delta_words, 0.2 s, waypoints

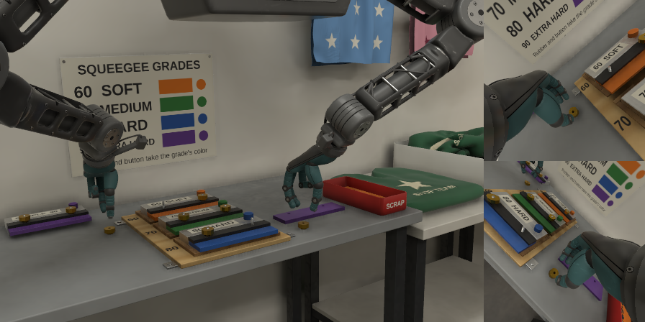R 126 328 1079, 0 100 0, -72 0 69, 34, tips 15 22 124, 24 71 126, 7 72 126, -10 40 65. L -306 328 1084, 0 100 0, 36 0 -93, 34, tips 15 -22 124, 24 -71 126, 6 -71 125, -10 -40 66. Base. Camera 1236, -1 21 98, 100 3 0

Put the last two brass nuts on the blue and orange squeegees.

R down 1 close 1t500500500i500500500m500500500r500500500 L left 1 down 1 close 1t500499500i500501500r500500499 B500500500
